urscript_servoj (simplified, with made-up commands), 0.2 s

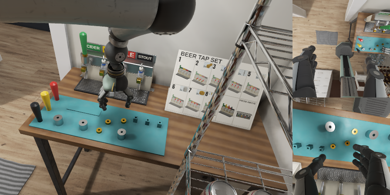R joints 83 64 -115 101 -61 -8 23, 443 -393 118, -1 0 -100, -23 97 0, 72, tips 0 -51 145, 23 38 147, 0 39 147, -23 38 147. L joints 143 19 -128 93 -72 48 -115, 537 144 543, 0 0 -100, 0 -100 0, 126, tips 0 76 145, 23 -74 147, 0 -74 147, -23 -74 147. Torso joints 896. Base. Camera -111 -552 671, 75 5 -66, 17 -98 12
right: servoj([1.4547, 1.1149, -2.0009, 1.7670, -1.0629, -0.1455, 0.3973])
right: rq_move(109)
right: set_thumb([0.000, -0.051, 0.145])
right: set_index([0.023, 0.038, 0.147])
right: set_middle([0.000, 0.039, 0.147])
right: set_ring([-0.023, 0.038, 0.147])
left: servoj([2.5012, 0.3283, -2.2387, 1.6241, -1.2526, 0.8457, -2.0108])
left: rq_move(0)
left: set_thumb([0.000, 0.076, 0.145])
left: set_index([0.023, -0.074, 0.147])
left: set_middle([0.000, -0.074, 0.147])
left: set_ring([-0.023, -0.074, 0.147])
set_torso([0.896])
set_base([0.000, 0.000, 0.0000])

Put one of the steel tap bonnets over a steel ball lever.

right: servoj([1.3901, 1.2011, -2.0099, 1.7859, -0.9941, -0.1805, 0.4347])
right: rq_move(144)
right: set_thumb([0.000, -0.040, 0.145])
right: set_index([0.023, 0.034, 0.147])
right: set_middle([0.000, 0.032, 0.147])
right: set_ring([-0.023, 0.033, 0.147])
set_base([0.000, 0.000, 0.0001])
